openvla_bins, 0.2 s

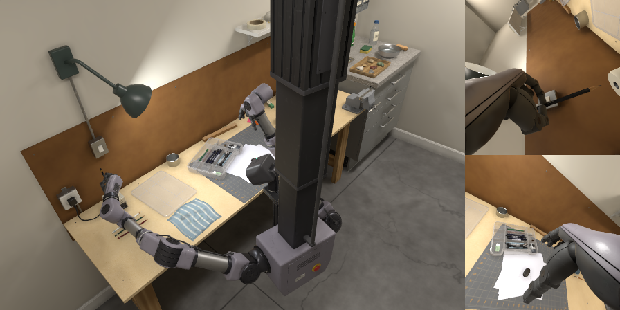R 76 -157 1656, 7 78 63, -51 -51 69, 96, tips 15 -12 123, 26 105 124, 5 106 125, -16 106 122, -40 102 103. L -585 107 1584, -77 -33 55, -59 71 -38, 0, tips 15 -37 108, 21 -51 110, 5 -45 63, -12 -43 56, -28 -40 51. Base. Camera 1293, -7 -78 -63

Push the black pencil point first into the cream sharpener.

128 128 128 128 128 128 255 128 128 128 128 128 128 128 128 128 128 128 128 128 128 128 118 120 146 124 127 131 1 128 128 128 128 128 128 128 128 128 128 128 128 128 128 128 128 128 128
